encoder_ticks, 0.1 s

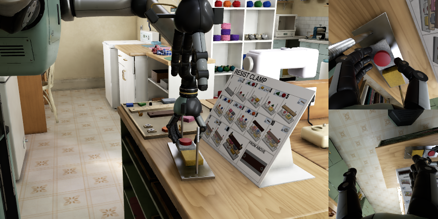R joints 150 56 -139 113 -83 29 46, 455 -372 342, 0 0 -100, 0 100 0, 126, tips 0 -75 145, 23 74 147, 0 74 147, -23 74 147. L joints 94 0 -119 77 -63 11 -43, 532 -21 62, -2 1 -100, 85 -52 -2, 54, tips 0 35 145, 23 -33 147, 0 -37 146, -23 -33 146. Torso joints 813. Base. Camera 290 -1003 461, 16 95 -28, 99 -17 0
3753,2681,468,3337,1105,2377,2568,126,0,-75,145,23,74,147,0,74,147,-23,74,147,3118,2046,689,2926,1335,2173,1564,54,0,35,145,23,-33,147,0,-37,146,-23,-33,146,813,0,0,2048

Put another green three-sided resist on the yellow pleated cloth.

3753,2681,468,3337,1105,2377,2568,126,0,-75,145,23,74,147,0,74,147,-23,74,147,3130,2052,697,2939,1327,2177,1568,45,0,31,145,23,-28,146,0,-32,146,-23,-28,146,813,0,0,2048
